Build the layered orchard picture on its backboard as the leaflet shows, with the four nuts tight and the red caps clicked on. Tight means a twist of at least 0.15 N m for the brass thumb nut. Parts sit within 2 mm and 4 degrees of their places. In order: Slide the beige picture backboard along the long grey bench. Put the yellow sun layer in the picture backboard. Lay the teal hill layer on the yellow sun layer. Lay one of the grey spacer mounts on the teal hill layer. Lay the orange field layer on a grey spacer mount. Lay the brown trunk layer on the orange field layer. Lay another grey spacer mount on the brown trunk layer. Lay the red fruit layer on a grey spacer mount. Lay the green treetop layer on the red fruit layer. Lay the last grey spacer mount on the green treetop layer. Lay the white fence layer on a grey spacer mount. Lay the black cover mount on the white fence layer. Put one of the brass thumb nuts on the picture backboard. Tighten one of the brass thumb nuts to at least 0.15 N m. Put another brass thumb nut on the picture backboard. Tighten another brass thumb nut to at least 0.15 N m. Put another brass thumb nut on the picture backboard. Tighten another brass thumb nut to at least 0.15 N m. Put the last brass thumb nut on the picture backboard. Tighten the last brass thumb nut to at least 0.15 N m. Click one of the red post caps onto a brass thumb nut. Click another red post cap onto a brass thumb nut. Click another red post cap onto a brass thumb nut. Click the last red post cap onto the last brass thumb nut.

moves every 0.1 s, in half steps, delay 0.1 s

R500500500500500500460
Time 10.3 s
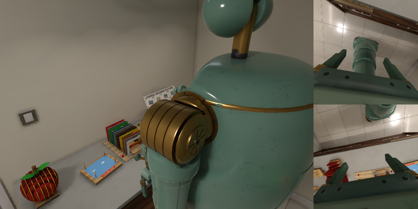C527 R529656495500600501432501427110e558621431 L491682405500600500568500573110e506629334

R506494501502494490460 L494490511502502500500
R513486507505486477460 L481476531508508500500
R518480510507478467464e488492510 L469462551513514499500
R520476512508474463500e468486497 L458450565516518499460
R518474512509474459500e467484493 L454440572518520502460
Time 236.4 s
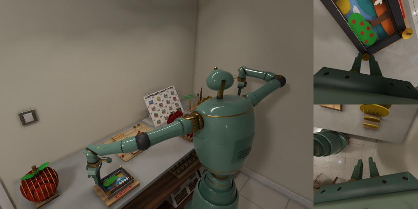C527 R676669637500600500537500593019e715617576 L406722452500600500496500400034e477650450

L500500498
L500496498
L500474500
L501450504500502502500
L507438526501504504500
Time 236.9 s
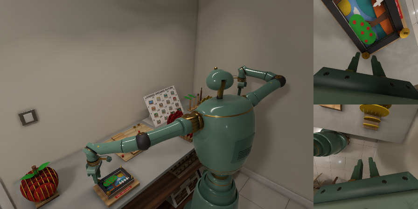C527 R676669637500600500537500593019e715617576 L406718452499600500496500400034e477649449

L512436550501506506500
L517458575501506506500
L521486594501504506500
L523500603501504504500
L523500605501506504500
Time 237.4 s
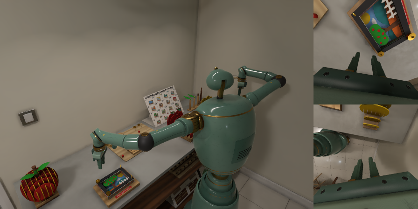C527 R676669637500600500537500593019e715617576 L410708471493600500491500400034e481646443

L523500603501506504500
L523500603501506506500
L523500603501506506500
L523498603503506505500
L523500603503506505500
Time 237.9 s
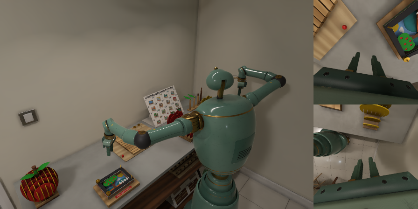C527 R676669637500600500537500593019e715617576 L417707502487599502485500401034e476647451

L524500601501504506500
L522500601501504506500
L521498603503506507500
L523500603503506507500
L524500601501506506500e480506565
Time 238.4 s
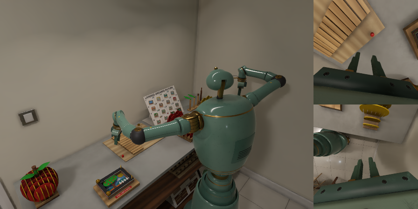C527 R676669637500600500537500593019e715617576 L423708531481598503480500402034e469651466

L524498601501506506500e484502568
L522496601503506507500e484502574
L524500601503506507500e487506579
L523500603503506507500e493510580
L524498601503506507500
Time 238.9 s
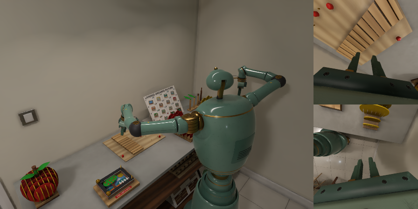C527 R676669637500600500537500593019e715617576 L429707556476597505475499403034e466652482

L522498599503504507500
L522498601503504507500
L523500603503506507500
L523500603503506507500
L522500601503506507500
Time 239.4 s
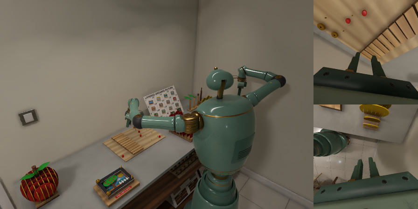C527 R676669637500600500537500593019e715617576 L435707585471595508471499404034e467654507

L522502601505506507500
L523508597505506507500
L520520582503506507500
L513534564503506507500
L507542542505506507500
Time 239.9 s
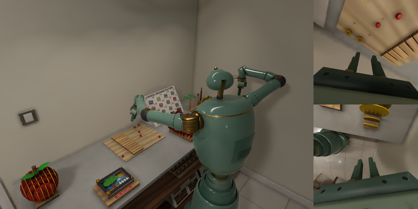C527 R676669637500600500537500593019e715617576 L441711610467594512466500406034e478657532

L505546526505506507500
L501546513503504507500
L501548506501502504500
L501540504502502502500
L500530500
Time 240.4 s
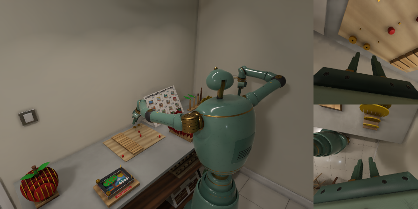C527 R676669637500600500537500593019e715617576 L442724616463592515462500407034e485664540

L500516498
L498508498
L498504498
hold
L500500500
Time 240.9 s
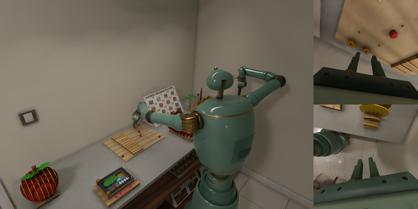C527 R676669637500600500537500593019e715617576 L442727616463591515462500407034e486665540

hold
hold
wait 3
L500498498
hold
L500500498
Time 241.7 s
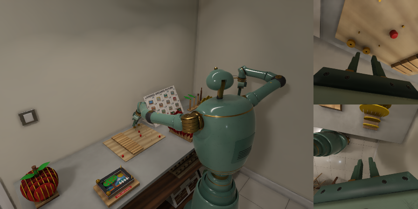C527 R676669637500600500537500593019e715617576 L442727616463591515462500407034e486665540

L500500498
hold
L500502498
L502514498
L502526498
L500530500
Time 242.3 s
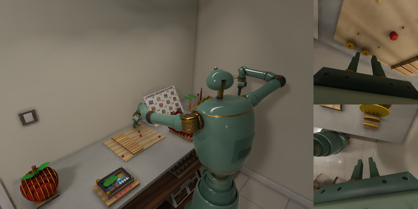C527 R676669637500600500537500593019e715617576 L442730616463592515462500407034e486667540

L500526500
L500514498
L500504500500500500466
hold
hold
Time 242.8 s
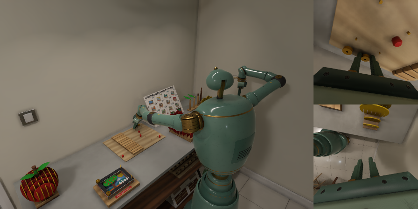C527 R676669637500600500537500593019e715617576 L442734616463592515462500407024e488669541

hold
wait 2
L500494498
L500472498e486480491
L500442500500496500500e482466490
L502414498500480500500e491458502
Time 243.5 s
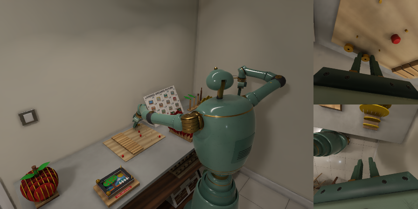C527 R676669637500600500537500593019e715617576 L442730616462591515462500407024e487667541

L502400492500460500500e503450515
L505406468500434500500e501452513
L506426440498414500500e497462504
L506458411498406500500e481476482
L508484395498404500500e472488468
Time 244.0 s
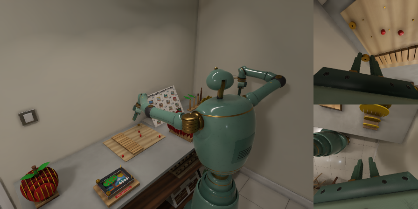C527 R676669637500600500537500593019e715617576 L443707604461591490526501403024e483654539

L507496387498402500500e470490459
L509498388498402498500e469486455
L511500388498404498500e466482448
L509500388496404497500
L509498388496402497500
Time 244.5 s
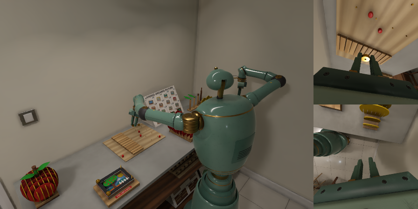C527 R676669637500600500537500593019e715617576 L446707574484592463592501461024e473650524

L511496388498402500500
L511498388498404500500
L509498388498404498500
L509498389498404498500
L511500390498404498500
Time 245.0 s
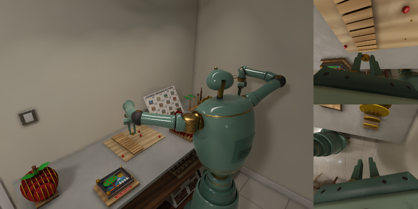C527 R676669637500600500537500593019e715617576 L448707546516592463591501541024e467645503

L511500390500404498500
L511498390500404498500
L511498390498402498500
L511500390498404498500
L509500389500404500500
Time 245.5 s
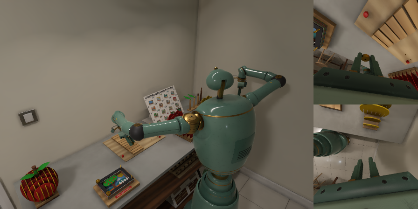C527 R676669637500600500537500593019e715617576 L451707513540591494515500599024e472649459

L509498389500404500500
L509498389498406498500e590542384
L508498391498406498500e599540396
L508500391498406500500e605532408
L508500391498406500500e612524423
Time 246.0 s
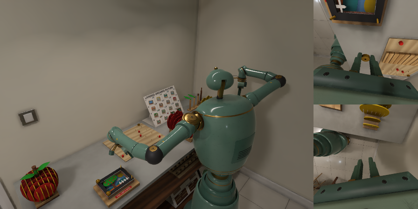C527 R676669637500600500537500593019e715617576 L453707483529591528430500571024e498659427

L508498393500406500500e611518438
L508500393500410500500e611512450
L508506404500428500500e591508466
L506512422500448500500e565510481
L504520454498472500500e536518493
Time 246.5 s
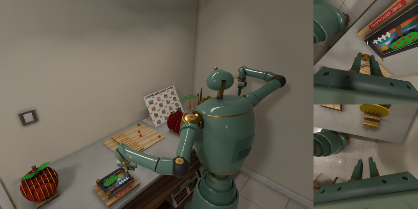C527 R676669637500600500537500593019e715617576 L455708458504591541400500509024e521662416

L501524484e512518501
L498518498
L500508500
L500502500
L500502500
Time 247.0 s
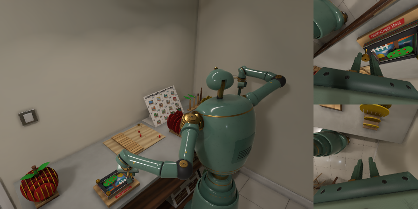C527 R676669637500600500537500593019e715617576 L456712454501592540400500501024e526666416

hold
hold
hold
L500504508
L500512518
L500516520
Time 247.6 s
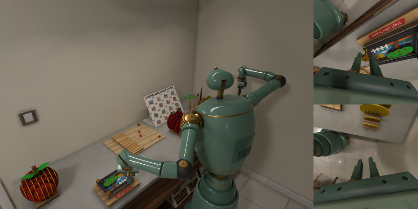C527 R676669637500600500537500593019e715616576 L456713455501591540400500501024e526666416

L498514518
L500512510
L501510504
L500510500
L500510500
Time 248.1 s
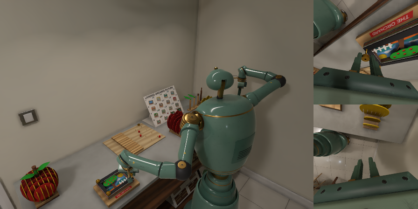C527 R676669637500600500537500593019e715616576 L455717459501592540400500501024e525668416

hold
hold
hold
L500508500e501516504
L500518500e501516504
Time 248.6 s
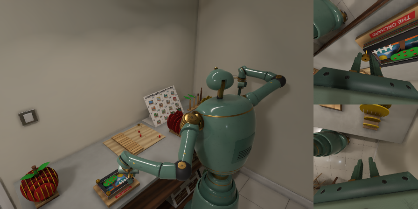C527 R676669637500600500537500593019e715616576 L455718459501592540400500501024e525668417

L500522500e500506502
L502518500500500500510e504500499
L500510500e504500499
hold
hold
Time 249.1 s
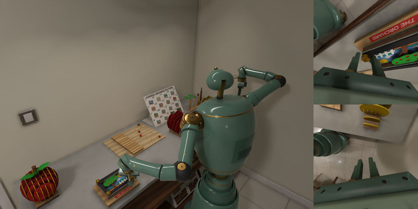C527 R676669637500600500537500593019e715617576 L455723459501591540400500501034e525671417

L500500500498500500500
L500498500485500501500e491472494
L500498500473500501500e481448492
L500500500461500500500
L500500502455500501500
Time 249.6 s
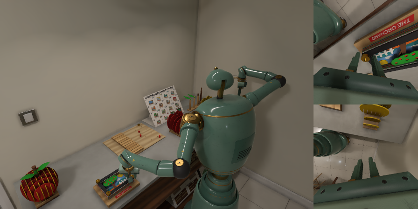C527 R676669637500600500537500593019e715617576 L455723459501596527400500501034e523665416

L500500502461500502500
L500500500471508502466
L502500498485550501500e484500507
L500500500496594501500e499528504
L500500500500614500500e506532501
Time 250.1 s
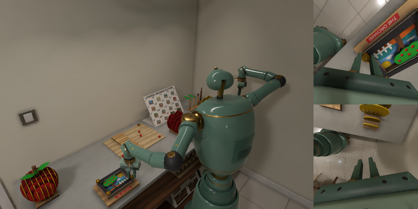C527 R676669637500600500537500593019e715617576 L455723459500600500407500537024e514657418

L500500500500616500500e504528503
L500500500502616500500e507534504
L500500500502616498500e505532503
L498500502500616500500e505532505
L498500502502616500500e500532508
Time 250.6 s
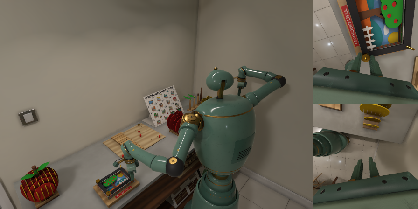C527 R676669637500600500537500593019e715617576 L456723459500600500482500598024e516664419

L500500502502618500500e505532507
L500500502502618500500e504534509
L500500502502616500500e504536511
L500500502502616500500e501536513
L499500504502616500500e501534513
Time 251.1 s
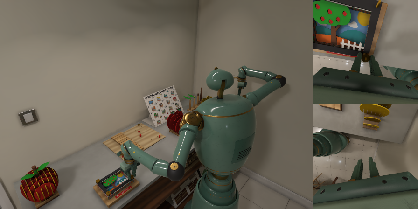C527 R676669636500600500537500593019e715617576 L455723459500600500587500550024e517675421

L499500504502616500500e503538515
L502500502502616500500
L502500502502616500500
L502500502500616498500e498498500
L502500502500616498500
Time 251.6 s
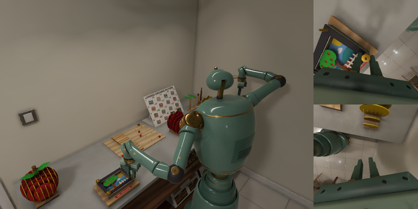C527 R676669637500600500537500593019e715617576 L455723459500600499583500444024e517680423

L502500502502618498500e500500500
L502498500502618498500
L502498500502616498500e502504500
L502498500502616500500e500496498
L502498500502616500500
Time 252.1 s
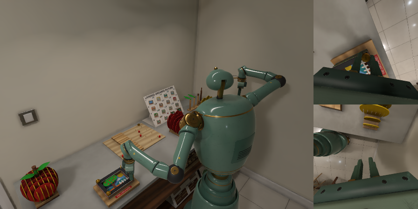C527 R676669637500600500537500593019e715617576 L455723459500600500485500401024e517680424

L502498500500616500500e500500500
L502498500500616500500
L502498500500614498500e501526513
L502498500500596498500
L502500500502576500500e501544527
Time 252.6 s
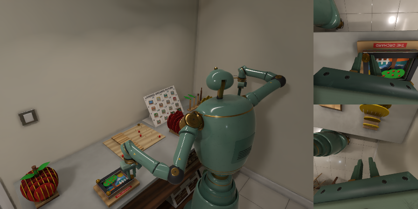C527 R676669637500600500537500593019e715617576 L455723459500600499410500457022e517683425

L502500500502568498500
L500500502500552500500
L497500504500524500500
L498500502
hold
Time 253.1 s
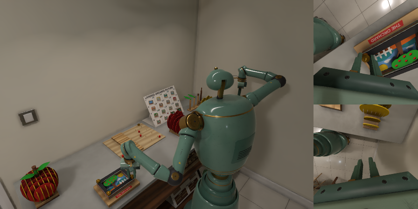C527 R676669637500600500537500593019e715617576 L456723459500600500400500500022e517696434

hold
L500500500500500500500
hold
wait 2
L500500500500448500512e501466474
L498500500500398500500e502434449
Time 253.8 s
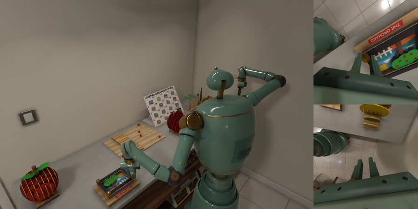C527 R676669637500600500537500593019e715617576 L456723459500600499400500501022e517696434

L498498500500382500500
L500498500500382502500e500436463
L500498500500382502500
L500498498500384500500e498458481
L500498498500384500500e499468487
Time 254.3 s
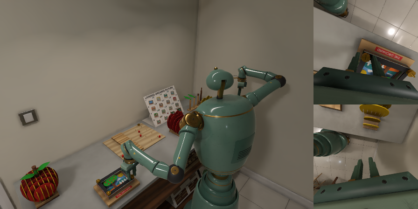C527 R676669637500600500537500593019e715617576 L455723459500600500450500413034e517679423

L500500500500384500500e499466487
L500500500500384500500e496466489
L500498500500384500500e498472491
L500498500498384500500
L500500498498384500500e495468493
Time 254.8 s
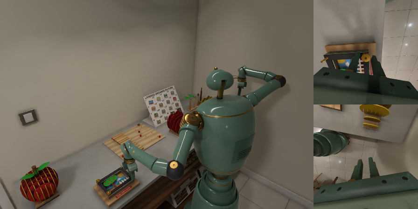C527 R676669637500600500537500593019e715617576 L455723459500600500565500424034e516667419

L500500498500382502500
L500498500500382502500e497472495
L500498500500384500500
L500500500500384500500e492470498
L500498500500384500500e494474499
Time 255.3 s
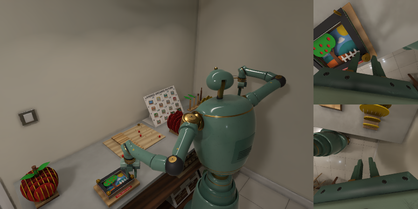C527 R676669637500600500537500593019e715617576 L455723459500600500597500526034e515659418

L500498498500384500500e494472499
L500500498500384500500e496474499
L500500500500384500500
L500498500500384500500e494472501
L500498500500384500500
